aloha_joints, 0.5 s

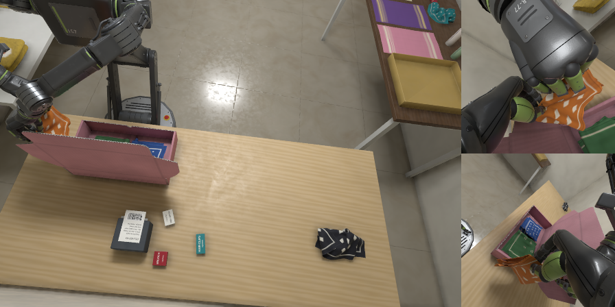R joints 136 29 -137 107 -23 33 118, 439 -54 269, 14 0 -99, -1 100 0, 0, tips 14 31 124, 20 45 124, 5 47 125, -13 47 122, -28 49 110. L joints 116 10 -122 72 -31 46 124, 539 -50 264, 12 1 -99, -1 100 1, 0, tips 17 -40 124, 21 -55 125, 4 -49 127, -12 -47 122, -27 -49 109. Torso joints 434. Base. Camera 941 561 1082, -43 6 -90, -6 99 10
[2.031, 0.182, -2.125, 1.248, -0.533, 0.801, 2.172, 0.00, 0.017, -0.040, 0.124, 0.021, -0.055, 0.125, 0.004, -0.049, 0.127, -0.012, -0.047, 0.122, -0.027, -0.049, 0.109, 2.371, 0.502, -2.393, 1.867, -0.408, 0.571, 2.054, 0.00, 0.014, 0.031, 0.124, 0.020, 0.045, 0.124, 0.005, 0.047, 0.125, -0.013, 0.047, 0.122, -0.028, 0.049, 0.110, 0.434, 0.000, 0.000, 0.000]

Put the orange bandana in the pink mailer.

[1.960, 0.158, -2.153, 1.266, -0.559, 0.707, 2.164, 0.00, 0.016, -0.048, 0.122, 0.021, -0.051, 0.123, 0.004, -0.043, 0.124, -0.012, -0.048, 0.122, -0.027, -0.049, 0.109, 2.255, 0.552, -2.379, 1.905, -0.571, 0.501, 2.111, 0.00, 0.017, 0.049, 0.118, 0.020, 0.037, 0.120, 0.005, 0.041, 0.122, -0.013, 0.047, 0.122, -0.028, 0.049, 0.110, 0.434, 0.000, 0.000, 0.000]
